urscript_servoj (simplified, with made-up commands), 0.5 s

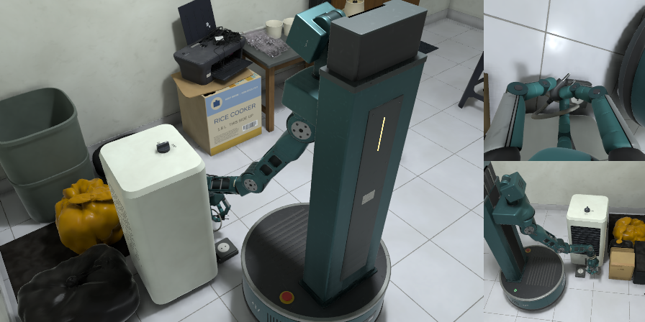R joints -26 25 42 -39 -58 -125, 461 106 129, -21 -23 -95, -94 30 14, 17, tips 0 -24 152, 0 0 141, -23 13 152. Torso joints 150. Camera -708 746 1525, 65 -42 -64, -57 -82 -4
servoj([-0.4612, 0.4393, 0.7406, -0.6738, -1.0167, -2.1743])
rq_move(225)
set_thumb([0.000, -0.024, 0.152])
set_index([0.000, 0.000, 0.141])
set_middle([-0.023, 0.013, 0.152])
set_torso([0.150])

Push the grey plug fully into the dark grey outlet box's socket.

servoj([-0.5373, 0.2721, 0.9479, -0.7164, -1.1036, -1.7558])
rq_move(251)
set_thumb([0.000, -0.005, 0.143])
set_middle([0.003, -0.001, 0.137])
